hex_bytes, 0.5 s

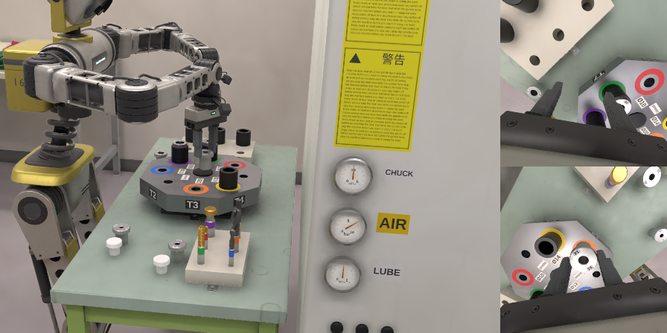R -92 559 1561, -1 100 0, -65 0 -76, 43. L -112 595 1910, 0 100 0, 51 0 -86, 68. Base. Camera 767, 2 36 93, 100 -5 0

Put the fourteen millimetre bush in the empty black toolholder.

87C4A27C2800800800B409AA2108E68007FD6FF61B800800800
